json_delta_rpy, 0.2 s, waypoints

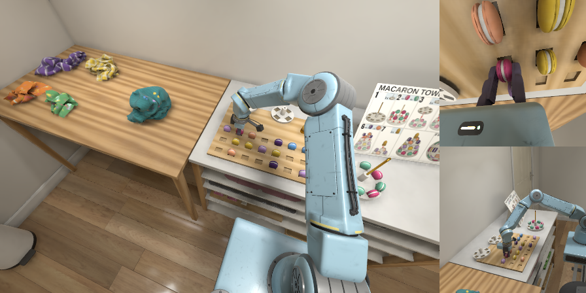R 563 314 34, 0 0 -100, -100 -1 0, 24. Base. Camera 8 210 711, 54 20 -82, 34 -94 0

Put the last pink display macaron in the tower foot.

{"arm": {"position": {"x": 0.1, "y": -14.9, "z": 26.0}, "grip": 0.25}, "base": {"forward": 0.0, "left": -0.2, "turn_left": 0.0}}
